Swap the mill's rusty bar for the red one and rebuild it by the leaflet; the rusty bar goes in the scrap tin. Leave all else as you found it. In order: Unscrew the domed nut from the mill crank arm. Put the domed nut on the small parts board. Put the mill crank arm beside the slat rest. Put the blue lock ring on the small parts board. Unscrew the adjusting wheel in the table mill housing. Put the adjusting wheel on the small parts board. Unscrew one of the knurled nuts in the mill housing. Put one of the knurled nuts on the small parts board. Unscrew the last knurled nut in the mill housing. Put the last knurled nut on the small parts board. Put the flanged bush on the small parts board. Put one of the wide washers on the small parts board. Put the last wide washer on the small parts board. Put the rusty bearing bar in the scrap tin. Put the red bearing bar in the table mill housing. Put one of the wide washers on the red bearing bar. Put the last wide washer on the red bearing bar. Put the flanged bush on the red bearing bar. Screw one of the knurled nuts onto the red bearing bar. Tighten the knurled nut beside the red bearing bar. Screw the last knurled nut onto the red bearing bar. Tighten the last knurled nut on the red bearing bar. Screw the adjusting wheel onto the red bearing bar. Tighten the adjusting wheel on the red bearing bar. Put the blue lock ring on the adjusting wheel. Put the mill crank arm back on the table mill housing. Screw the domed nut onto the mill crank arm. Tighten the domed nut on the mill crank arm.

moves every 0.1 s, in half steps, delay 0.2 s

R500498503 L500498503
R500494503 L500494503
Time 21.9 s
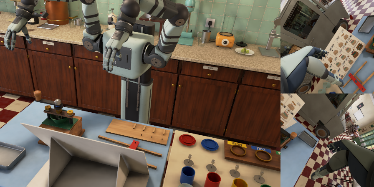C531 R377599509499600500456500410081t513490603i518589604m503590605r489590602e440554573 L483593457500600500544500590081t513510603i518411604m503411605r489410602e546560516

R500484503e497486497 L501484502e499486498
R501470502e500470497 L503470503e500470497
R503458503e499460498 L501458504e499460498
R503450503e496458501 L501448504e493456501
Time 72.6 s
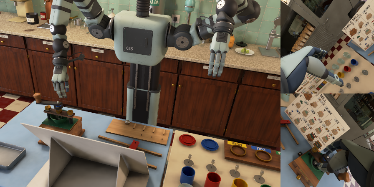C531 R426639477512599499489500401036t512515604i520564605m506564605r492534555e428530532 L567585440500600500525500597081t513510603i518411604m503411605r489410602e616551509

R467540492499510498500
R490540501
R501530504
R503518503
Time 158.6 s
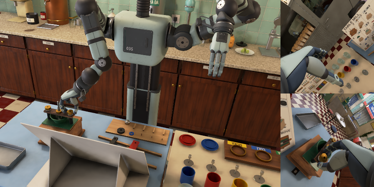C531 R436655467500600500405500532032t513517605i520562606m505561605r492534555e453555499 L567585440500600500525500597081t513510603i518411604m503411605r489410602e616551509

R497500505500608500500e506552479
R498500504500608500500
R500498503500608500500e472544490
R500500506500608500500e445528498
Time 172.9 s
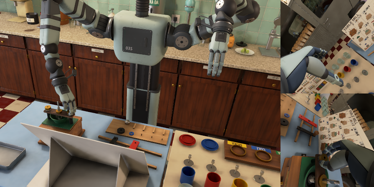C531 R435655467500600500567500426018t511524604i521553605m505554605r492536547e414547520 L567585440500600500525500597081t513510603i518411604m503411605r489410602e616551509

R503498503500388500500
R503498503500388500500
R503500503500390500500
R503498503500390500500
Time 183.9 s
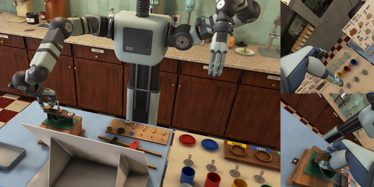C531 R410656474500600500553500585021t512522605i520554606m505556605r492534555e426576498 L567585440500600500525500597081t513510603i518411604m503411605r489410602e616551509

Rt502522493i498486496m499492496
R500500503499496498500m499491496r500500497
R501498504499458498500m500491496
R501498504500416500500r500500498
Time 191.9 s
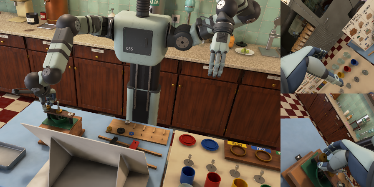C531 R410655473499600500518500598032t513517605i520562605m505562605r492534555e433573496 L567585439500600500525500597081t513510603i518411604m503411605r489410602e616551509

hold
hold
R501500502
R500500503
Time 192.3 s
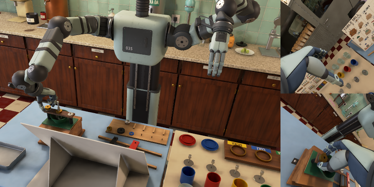C531 R410655474500600500554500584032t513517605i520562605m505562605r492534555e425575499 L567585440500600500525500597081t513510603i518411604m503411605r489410602e616551509

Rt499504500i500497500m500496500
Rt499506500i500496500m500495500
Ri500496500m500495500
Rt500506500i500496500m500495500
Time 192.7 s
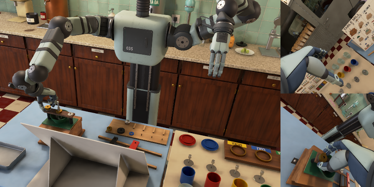C531 R410655473500600500553500585029t513519605i520561605m505560605r492534555e425575498 L567585439500600500525500597081t513510603i518411604m503411605r489410602e616551509

Rt500501500i500496500m500495500
Ri500496500m500495499
Ri500496500m500499499
Rt501507499i500499500m500498499
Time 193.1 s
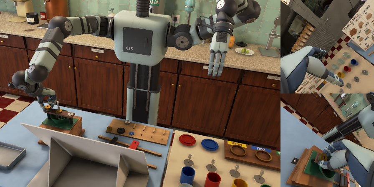C531 R410655473500600500553500585021t512522605i520556605m505554606r492534555e425575499 L567585440500600500525500597081t513510603i518411604m503411605r489410602e616551509

Rt501513497i499497499m500496498r500500498
Rt502519494i499495498m499493497
R500500503500476500500t501516495r500500497
R501498504500430500500i499494498
R500498506500400500500t501511497m500494498r500500498
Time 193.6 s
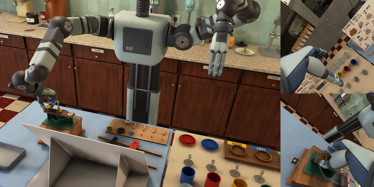C531 R410656473500600500552500586018t513524605i520556605m505554605r492534554e427574498 L567585439500600500525500597081t513510603i518411604m503411605r489410602e616551509

R501498504500392500500r500500498
R500498503500390500500r500500498
R498498504500390497500t500512496r500500498
R498498504500392497500t499514496i499493498m500493498r500500498
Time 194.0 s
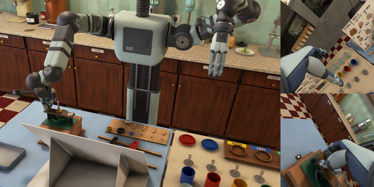C531 R410656473500600500491500600018t513524605i520556605m505554605r492534552e436568496 L568585439500600500525500597081t513510603i518411604m503411605r489410602e616551509

R500498503499392498500t499516495i499492498r500500498
R500498503499392498500r500501498
R500498503499390498500t500516495e527454524
R500498503499390498500m500492497
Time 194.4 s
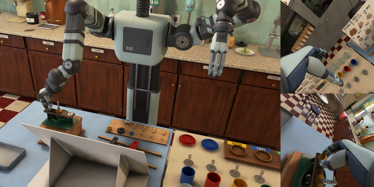C531 R410656474500600500420500560018t513524604i519556605m505553605r492534549e444555500 L567585440500600500525500597081t513510603i518411604m503411605r489410602e616551509

R501498502499392498500
R501500502499394498500i499491498r499501499
R501500502499400498500
R503498503499406498500e434480534
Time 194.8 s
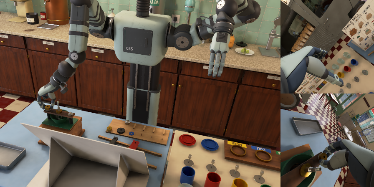C531 R410655474500600501404500472017t513525604i520556605m505554606r492535548e444544507 L567585440500600500525500597081t513510603i518411604m503411605r489410602e616551509

R504500502497412497500
R504500502497416497500
R504500502500416497500
R504500502500414497500
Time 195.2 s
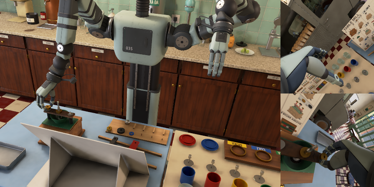C531 R409655474499600500445500417017t511525604i520556606m505555606r491536547e427541517 L567585439500600500525500597081t513510603i518411604m503411605r489410602e616551509

R506500500500410497500
R506500500500402497500
R506500500500394497500
R506500500500388497500
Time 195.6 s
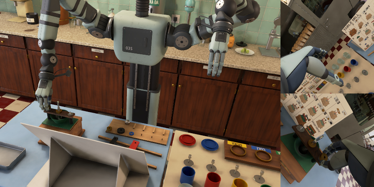C531 R409655474499600500498500400018t510525604i519555605m505555606r491536547e414543524 L567585440500600500525500597081t513510603i518411604m503411605r489410602e616551509

R505500503500388497500t505517495i500494498
R505498503500388497500
R505498503502388499500
R505500503502388499500
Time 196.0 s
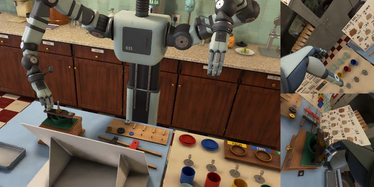C531 R409655473499600499571500430018t510523605i519553605m505553605r491536547e408551523 L567585440500600500525500597081t513510603i518411604m503411605r489410602e616551509

R504500505502388499500m500495498
R504498505500388500500
R504500505501388502500
R502500506501388502500
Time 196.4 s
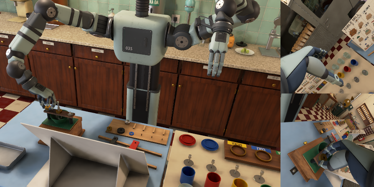C531 R409655473500600499600500506018t513522605i520553605m505552605r491536547e409564514 L567585440500600500525500597081t513510603i518411604m503411605r489410602e616551509

R501498504503388500500
R501500504503388500500t499518494e567530452
R501500504501398502500e597506450
R501498504501436502500
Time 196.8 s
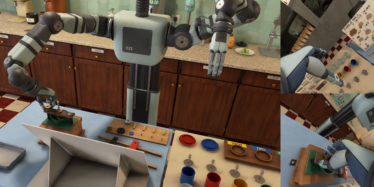C531 R410655473501600499562500578017t514523605i520554605m505552605r491536547e417573504 L567585440500600500525500597081t513510603i518411604m503411605r489410602e616551509

R501496504501476502500
R498498504t499516495i498491497
hold
Rt499512497i498493498m500496499
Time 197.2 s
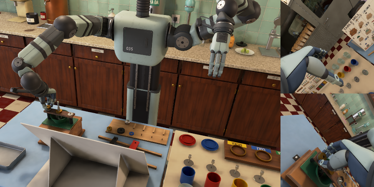C531 R410655473501600500518500598017t514524604i521555605m505552605r491536547e430574497 L567586439500600500525500597081t513510603i518411604m503411605r489410602e616551509

R500498506500502503500t500504499i500498499m500499499
R500498506498504501500t501500500i501501500m500501500
R500498503500504500500
R498498504500504500500t500500499i500501500m500501500
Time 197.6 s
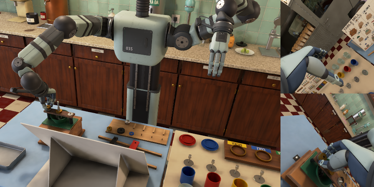C531 R410655473500600500518500598018t513523605i520555605m505552605r491536547e431574496 L567585440500600500525500597081t513510603i518411604m503411605r489410602e616551509

R498500504500506500500t500499500i500501500m500501500
R498500504500512500500t500497500i500503500m500503500
R500500506500548500500t499494500i500506500m500508500r500499502
R501500504500588503500t499495500i499505500r500499504
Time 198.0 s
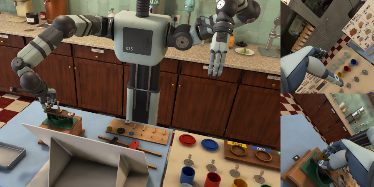C531 R410655473500600500523500597022t514521604i521557605m505554605r491536547e428573498 L567585440500600500525500597081t513510603i518411604m503411605r489410602e616551509

R498500504500606500500t499497500i499502500r500500505
R498500504500608500500r501499505
R500498503500608500500r501499504
R503498503498608501500r500499503
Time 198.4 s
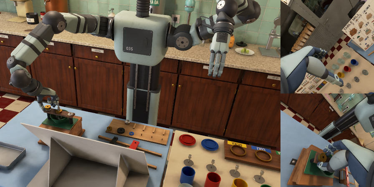C531 R410655473500600500570500571032t513517605i520562605m505561605r491535550e416571505 L567585439500600500525500597081t513510603i518411604m503411605r489410602e616551509

R503498503498608501500r500500502
R503498503500610500500
R502498499500610500500r500500501
R502498499500608500500e488452550
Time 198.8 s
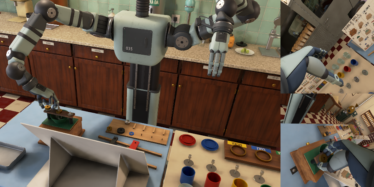C531 R409655474500600500599500487032t513516605i520561605m506560605r492534555e406559519 L567585440500600500525500597081t513510603i518411604m503411605r489410602e616551509

R503498500500608503500
R501498502500608503500
R500498503500608503500
R500498503500608500500
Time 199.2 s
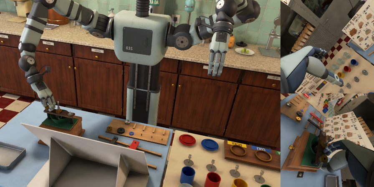C531 R410655473500600501565500424032t513516605i520561605m505562605r492534555e405551527 L567585440500600500525500597081t513510603i518411604m503411605r489410602e616551509

R498498501498600501500e539476481
R499498498500590503500e547482469
R500498500501586502500
R500498500500584500500
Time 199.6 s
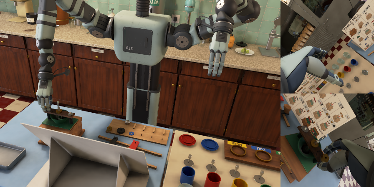C531 R410655474500600500483500401032t513516605i520561605m505562605r492534555e413543526 L567585440500600500525500597081t513510603i518411604m503411605r489410602e616551509

R500498500500582503500
R498500501500586503500
R497500500501592502500
R497500500501598502500
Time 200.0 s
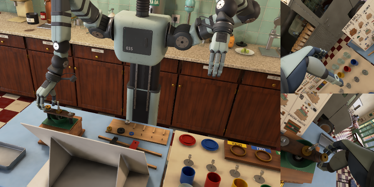C531 R410655474500600500434501425032t513516605i520561605m505562605r492534555e427541516 L567585440500600500525500597081t513510603i518411604m503411605r489410602e616551509

R498500501501604502500
R498500501498608501500
R498500501498610501500
R498500501501610502500
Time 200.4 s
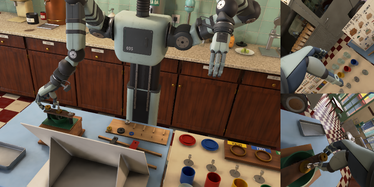C531 R410655474500600500400500498032t513516605i520561605m505562605r492534555e442548504 L568585440500600500525500597081t513510603i518411604m503411605r489410602e616551509

R497500503501608502500
R497500503500608500500
R498500504500608500500
R498500504500608500500
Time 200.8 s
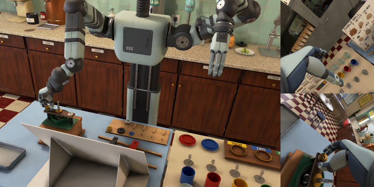C531 R410655473500600500424500565032t513516605i520561605m505562605r492534555e441557499 L567585439500600500525500597081t513510603i518411604m503411605r489410602e616551509

R498500504500608500500
R500500503500608500500
R501502504498608501500e451544505
R500500506500582500500e449518515
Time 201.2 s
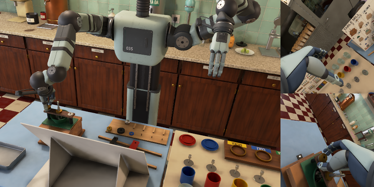C531 R410655473500600500508500600032t513516605i520561605m505562605r492534555e433573496 L567585440500600500525500597081t513510603i518411604m503411605r489410602e616551509

R500498506500538500500
R501498504500510500500
hold
hold
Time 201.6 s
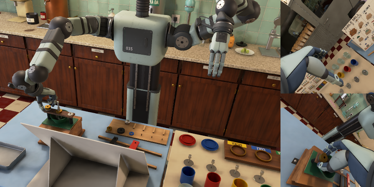C531 R410655473500600500553500585032t513516605i520561605m505562605r492534555e426575498 L567585440500600500525500597081t513510603i518411604m503411605r489410602e616551509

R500500503t499504500i500497500m500497500
Rt499505500i500496500m500495500
Rt500505500i500496500
Rt500505500i500496500m500495500
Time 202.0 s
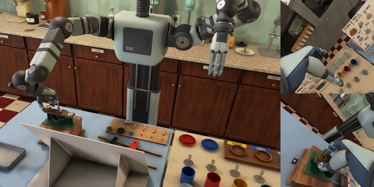C531 R410655473500600501554500584031t513517605i520561605m505561605r492534555e426575498 L568585439500600500525500597081t513510603i518411604m503411605r489410602e616551509

Rt500505500i500496500m500495500
Rt500499500i500496500m500495500
Rt500499500i500495500m500497500
Rt500506499i499499500m500498499
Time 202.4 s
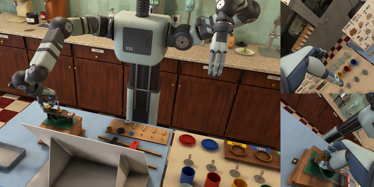C531 R410655473500600500553500585021t513522605i520556605m505555605r492534555e426575498 L567585440500600500525500597081t513510603i518411604m503411605r489410602e616551509

Rt501513497i499497499m500497498r500500498
Rt502519495i499495498m500494497
R500500503499474498500i499493498m500493497r500500497
R501498504499430498500i499492498m500492497
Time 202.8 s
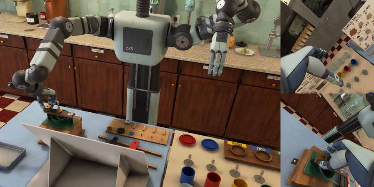C531 R410655473500600500553500585020t513522605i520555605m505554605r492534555e426575498 L567585440500600500525500597081t513510603i518411604m503411605r489410602e616551509

R501498504500400500500t501516495r500500498
R501498504500392500500r500500498
R500498503502392499500t500516495r500500498
R497498503500392497500
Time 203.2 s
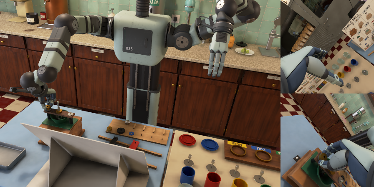C531 R410655473500600500511500599018t513523605i520555605m505554605r492534552e434570496 L567585440500600500525500597081t513510603i518411604m503411605r489410602e616551509

R497498503499390498500t499511497i499494498m500495498r500500498
R497498503499390498500i499493498r500501498
R498498501499392498500t500513496m500494498
R498498501499392498500t500515496i499492498m500493498r500501498
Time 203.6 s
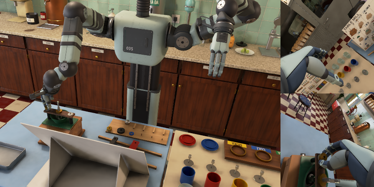C531 R410655474500600500434500575018t513524604i520555606m505554605r492534550e442558499 L568585440500600500525500597081t513510603i518411604m503411605r489410602e616551509

R500498500499390498500t500516495m500493497
R501500502499390498500
R501500502499394498500i499491497m499492497r500501499
R503500500497400497500e455474531
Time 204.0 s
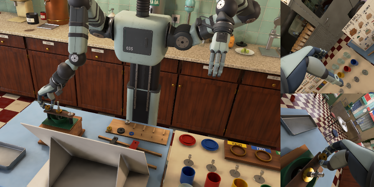C531 R410655474500600501400500502018t513524604i520555606m505554605r492535548e446547504 L567585440500600500525500597081t513510603i518411604m503411605r489410602e616551509

R503500500497406497500
R504498502499412498500e421488543
R504500502499416498500
R506500500499416498500t502514496
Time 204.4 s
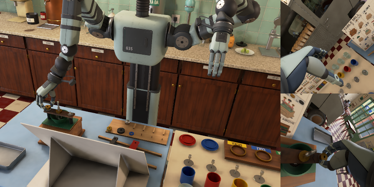C531 R409655474500600500427500432018t512525604i520555605m504555605r491536547e436541512 L567585440500600500525500597081t513510603i518411604m503411605r489410602e616551509

R506498500500414497500
R506500500500410497500
R506500500500402497500
R506500500500394497500t504515496
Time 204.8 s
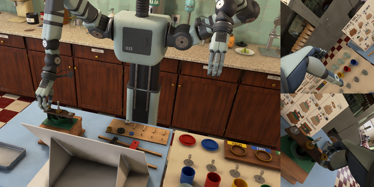C531 R409655474499600500481500402018t511525604i520555605m504555605r491536547e418542523 L567585440500600500525500597081t513510603i518411604m503411605r489410602e616551509

R507500502500388497500
R507498502500388497500
R507500502500388497500
R505500503502388499500
